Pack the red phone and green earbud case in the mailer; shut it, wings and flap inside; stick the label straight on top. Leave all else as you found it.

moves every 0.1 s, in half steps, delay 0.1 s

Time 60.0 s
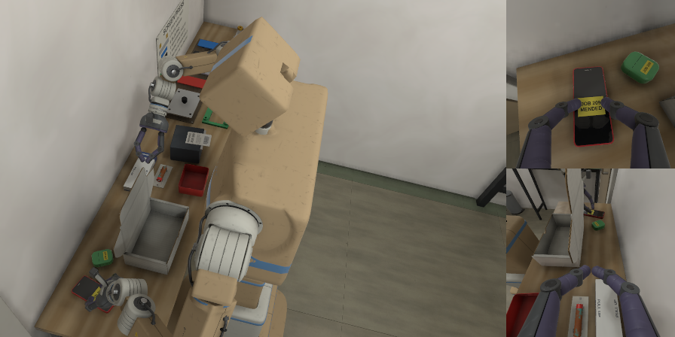C550 R445770479483564425402500522000t500493646i500509647e509710544 L425804378449579533553498585020t500520642i500483642e492739303

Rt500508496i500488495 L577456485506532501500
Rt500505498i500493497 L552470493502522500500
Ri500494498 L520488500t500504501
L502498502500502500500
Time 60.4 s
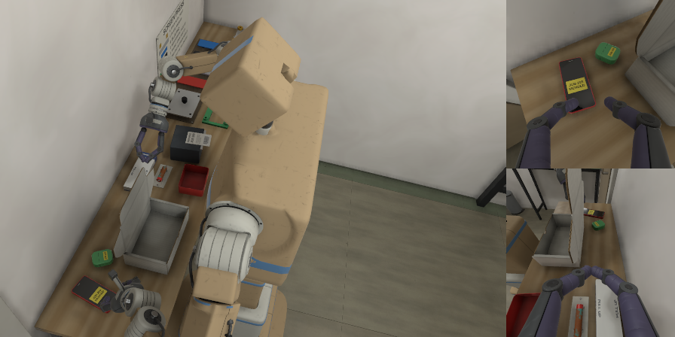C550 R445770479483564425402500522000t500495646i500507646e509710544 L439796375456578545568496573041t500530645i500472646e495729292

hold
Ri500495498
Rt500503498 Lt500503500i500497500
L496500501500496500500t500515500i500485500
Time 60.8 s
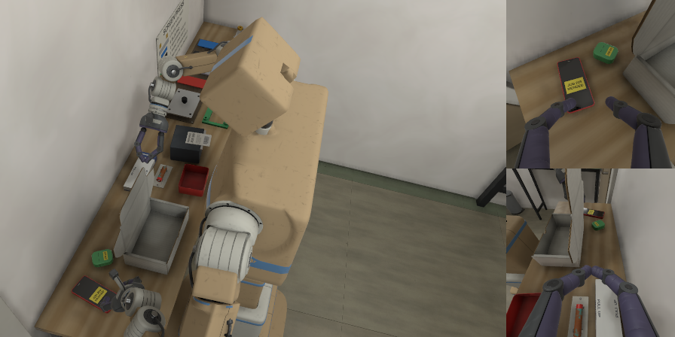C550 R445770479483564425402500522000t500495646i500507647e509710544 L439796375457578545569496573044t500531646i500470646e495729292

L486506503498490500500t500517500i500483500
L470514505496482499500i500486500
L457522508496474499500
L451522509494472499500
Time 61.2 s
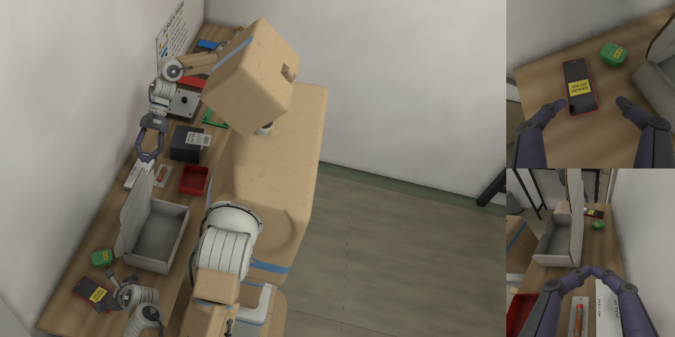C550 R445770479483564425402500522000t500494646i500507647e509710544 L434798376453579540562497578077t500548646i500454646e494732295

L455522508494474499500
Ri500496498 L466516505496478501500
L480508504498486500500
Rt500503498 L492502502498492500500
